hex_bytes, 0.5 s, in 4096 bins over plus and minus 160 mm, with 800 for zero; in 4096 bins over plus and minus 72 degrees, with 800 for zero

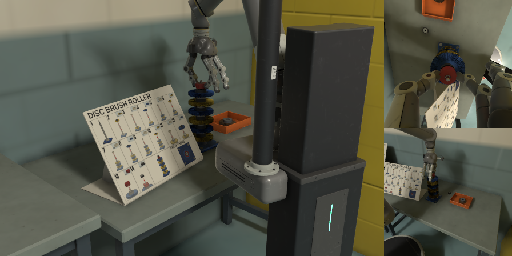R 33 392 1618, 0 100 0, 79 0 -61, 30, tips 0 -28 175, 30 95 176, 0 25 177, -30 94 176. Base. Camera 651, 0 34 94, 100 0 0

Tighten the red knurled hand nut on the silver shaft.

7F18007FC805800B20E6A800800800800800800800800800800800800800800800
